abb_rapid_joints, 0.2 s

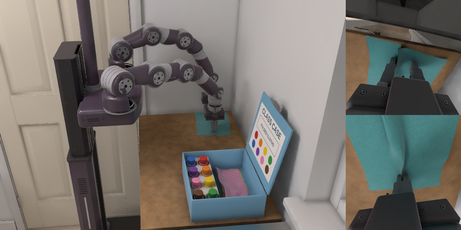R joints -33 95 -8 47 0 46 -56, 510 106 13, 0 -1 -100, 100 0 0, 2. L joints 11 69 23 60 0 29 79, 521 280 18, 0 0 -100, 100 0 0, 36. Torso joints 880. Base. Camera 155 -1471 1009, 8 87 -49, 100 -10 -1
T_ROB_R: MoveAbsJ [-33.4,94.9,-7.5,47.0,-0.3,45.7,-56.2], vmax, fine, tool0;
T_ROB_R: g_MoveTo 2.4;
T_ROB_L: MoveAbsJ [11.0,68.5,22.9,59.5,0.0,28.7,78.9], vmax, fine, tool0;
T_ROB_L: g_MoveTo 36.0;
Set_torso [879.6];
Set_base [0.0,0.0,0.0];

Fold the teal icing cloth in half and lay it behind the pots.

T_ROB_R: MoveAbsJ [-33.3,95.3,-7.5,46.6,-0.4,45.8,-56.1], vmax, fine, tool0;
T_ROB_R: g_MoveTo 5.5;
T_ROB_L: MoveAbsJ [10.6,70.0,21.6,57.7,-0.9,30.8,80.1], vmax, fine, tool0;
T_ROB_L: g_MoveTo 41.0;
